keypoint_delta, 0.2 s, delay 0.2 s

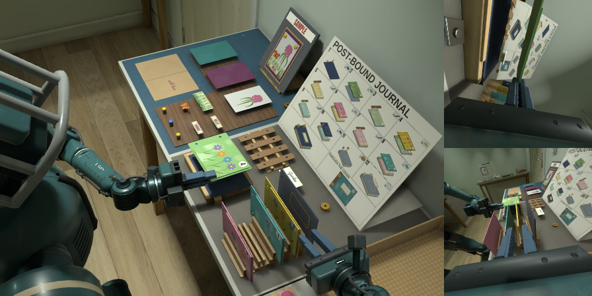R 180 855 589, -38 29 88, 91 -3 41, 18. L -22 933 822, 96 -1 26, -4 -99 9, 3. Base. Camera 1021, 0 71 70, 100 0 0

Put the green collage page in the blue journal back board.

R498505503501501500501501500 L500501500500505500499496501 B500500500
